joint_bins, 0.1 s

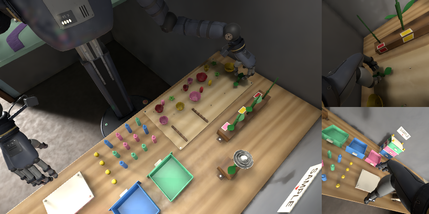R joints 43 82 -63 133 -141 59 -117, 430 -310 214, 0 0 -100, 100 0 0, 96, tips 15 -12 123, 21 106 124, 4 106 125, -13 107 122, -28 104 102. L joints 0 28 27 86 28 -62 -4, 464 556 58, 0 -1 -100, -93 -38 0, 22, tips 15 -28 125, 23 -66 125, 7 -65 125, -10 -41 66, -21 -39 59. Torso joints 819. Base. Camera 772 -32 742, -48 21 -85, 54 84 -10

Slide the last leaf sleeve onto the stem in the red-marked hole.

128 128 128 128 128 128 128 255 128 128 128 128 128 128 128 128 128 128 128 128 128 128 128 128 127 128 126 128 130 127 59 128 128 128 128 128 128 128 128 128 128 128 128 128 128 128 128 128 128 128
